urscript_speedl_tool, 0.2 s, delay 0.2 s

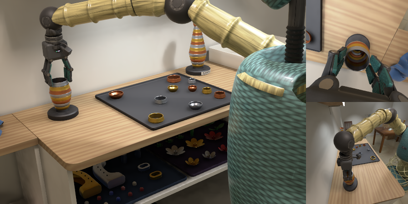R -387 518 1592, -5 100 7, -84 0 -54, 65. Camera 669, -2 37 93, 100 5 0

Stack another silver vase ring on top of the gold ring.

speedl(in_tool([0.000, 0.003, 0.008, -0.02, 0.00, -0.08]), a=5)
rq_move(112)
